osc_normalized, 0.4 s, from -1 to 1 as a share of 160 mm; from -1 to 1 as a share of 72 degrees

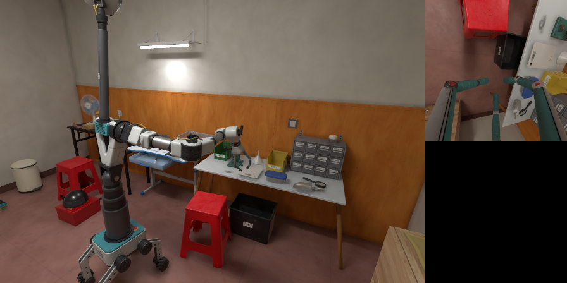R 605 -627 296, 38 -8 -92, 90 -20 39, 40, tips 0 -26 200, 23 13 200, -23 13 200. Base. Camera -607 -1259 933, 76 56 -32, 60 -80 1

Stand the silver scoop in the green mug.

[-0.002, -0.001, 0.001, 0.000, 0.000, 0.000, 0.55, 0.000, 0.000, 0.000, 0.000, 0.000, 0.000, 0.000, 0.000, 0.000, -0.065, -0.193, -0.006]
